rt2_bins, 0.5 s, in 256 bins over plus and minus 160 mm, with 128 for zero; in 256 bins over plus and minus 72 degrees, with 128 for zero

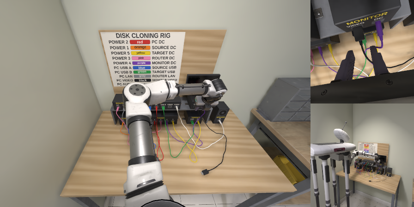R 837 -170 207, 42 7 -90, 16 -99 0, 32. Base. Camera 255 14 671, 78 13 -61, 16 -99 0

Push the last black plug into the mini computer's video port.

0 80 121 132 128 127 70 181 128 128 128
